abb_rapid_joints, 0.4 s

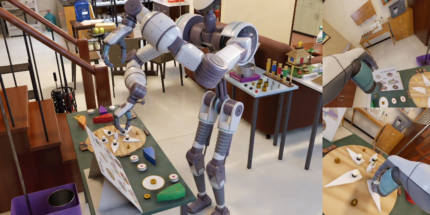R joints 43 58 -63 125 15 -80 86, 536 -248 849, 1 1 -100, 94 -34 0, 14, tips 23 41 153, 30 75 155, 5 75 155. L joints 100 26 -58 103 58 -108 62, 694 7 1371, -1 0 -100, -100 0 1, 50, tips 22 -23 153, 30 -93 155, 6 -93 154. Torso joints 547. Camera 1435 1262 1819, -56 -70 -43, -77 64 -3
T_ROB_R: MoveAbsJ [42.7,58.0,-62.9,124.9,15.1,-80.2,85.7], vmax, fine, tool0;
T_ROB_R: g_MoveTo 13.7;
T_ROB_R: Set_thumb [23.2,40.9,152.6];
T_ROB_R: Set_index [30.4,75.3,154.8];
T_ROB_R: Set_middle [5.1,74.8,155.1];
T_ROB_L: MoveAbsJ [99.9,25.6,-58.0,102.8,57.9,-107.7,62.2], vmax, fine, tool0;
T_ROB_L: g_MoveTo 50.1;
T_ROB_L: Set_thumb [21.6,-22.8,153.0];
T_ROB_L: Set_index [29.6,-93.2,154.7];
T_ROB_L: Set_middle [6.1,-93.3,154.3];
Set_torso [547.2];

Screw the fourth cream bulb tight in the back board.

T_ROB_R: MoveAbsJ [48.1,66.9,-68.7,122.2,28.9,-49.0,51.5], vmax, fine, tool0;
T_ROB_R: g_MoveTo 19.5;
T_ROB_R: Set_thumb [22.7,39.4,152.6];
T_ROB_R: Set_index [30.2,78.3,154.7];
T_ROB_R: Set_middle [5.1,78.7,155.1];
T_ROB_L: MoveAbsJ [99.8,25.6,-58.0,102.7,57.9,-107.6,62.1], vmax, fine, tool0;
T_ROB_L: g_MoveTo 50.7;
T_ROB_L: Set_thumb [21.6,-22.3,153.6];
T_ROB_L: Set_index [29.6,-94.1,154.8];
T_ROB_L: Set_middle [6.0,-93.2,154.9];
